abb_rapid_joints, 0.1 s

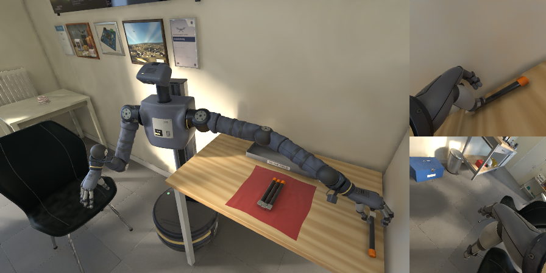R joints 24 12 -12 125 10 -109 18, 500 -185 -6, 0 0 -100, 100 0 0, 96, tips 15 -12 123, 21 106 124, 4 106 125, -13 107 122, -28 104 102. L joints 54 83 -59 35 43 -31 55, 371 969 55, 13 45 -89, -24 -85 -46, 25, tips 15 -27 125, 23 -67 125, 7 -67 125, -10 -41 66, -21 -39 60. Torso joints 586. Base. Camera 996 564 734, -80 -29 -52, -31 95 -6
T_ROB_R: MoveAbsJ [23.9,12.2,-12.4,125.4,9.5,-109.4,18.4], vmax, fine, tool0;
T_ROB_R: g_MoveTo 96.0;
T_ROB_R: Set_thumb [15.0,-12.1,123.1];
T_ROB_R: Set_index [21.1,105.7,124.2];
T_ROB_R: Set_middle [4.0,106.4,125.3];
T_ROB_R: Set_ring [-12.5,106.7,121.6];
T_ROB_R: Set_little [-28.1,104.4,102.2];
T_ROB_L: MoveAbsJ [53.8,83.2,-59.1,35.1,43.4,-30.5,55.3], vmax, fine, tool0;
T_ROB_L: g_MoveTo 25.2;
T_ROB_L: Set_thumb [14.6,-26.6,124.5];
T_ROB_L: Set_index [23.2,-66.8,125.1];
T_ROB_L: Set_middle [6.9,-66.9,125.0];
T_ROB_L: Set_ring [-9.5,-40.5,65.7];
T_ROB_L: Set_little [-21.4,-39.1,59.9];
Set_torso [586.4];
Set_base [0.0,0.0,0.0];

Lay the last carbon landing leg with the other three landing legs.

T_ROB_R: Set_thumb [14.9,-12.0,123.1];
T_ROB_R: Set_index [21.1,105.6,124.3];
T_ROB_R: Set_middle [3.9,106.3,125.3];
T_ROB_R: Set_ring [-12.6,106.7,121.6];
T_ROB_R: Set_little [-28.2,104.3,102.2];
T_ROB_L: MoveAbsJ [54.4,80.5,-58.3,30.2,48.7,-30.3,48.4], vmax, fine, tool0;
T_ROB_L: g_MoveTo 25.1;
T_ROB_L: Set_thumb [14.7,-26.5,124.5];
T_ROB_L: Set_ring [-9.5,-40.6,65.6];
T_ROB_L: Set_little [-21.1,-38.9,59.4];
